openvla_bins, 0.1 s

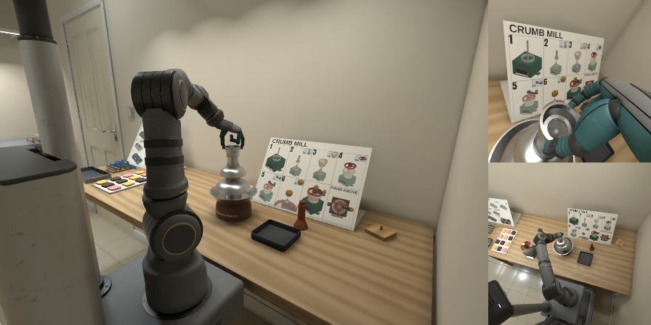R -40 -58 882, 1 81 58, 100 1 -3, 34, tips 13 7 105, 13 70 105, 5 37 53. Base. Camera 1301, -1 -97 -26

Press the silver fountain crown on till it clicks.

128 130 128 128 128 128 59 128 128 128 128 128 128 128 128 128 128 128 128
